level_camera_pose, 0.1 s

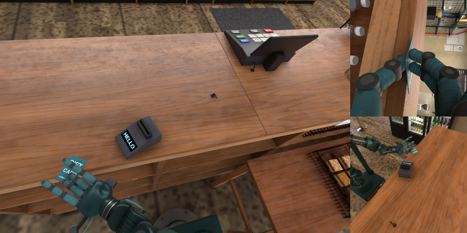R -234 652 111, -85 19 50, -17 -98 9, 0, tips 0 -9 144, 35 101 130, 12 7 146, -12 7 147, -35 101 130. Camera 654, 13 86 49, 99 -15 0
R441663278415519550483402509000t500500500i500500500m500500500r500500500l500500500

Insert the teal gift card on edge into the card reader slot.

Rt500514493i500494505m500490496r500488494l500494505
